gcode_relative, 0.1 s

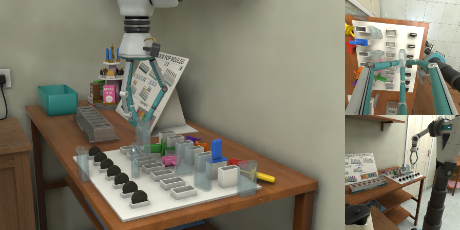R 75 -524 173, 0 0 -100, -12 99 0, 16, tips 0 -17 199, 15 9 200, -7 5 197. Base. Camera -843 -681 419, 97 8 -25, 8 -100 0

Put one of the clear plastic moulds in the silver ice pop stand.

G91 G1 X19.5 Y13.9 Z11.4 A-0.1 B0.0 C3.5 S1.0
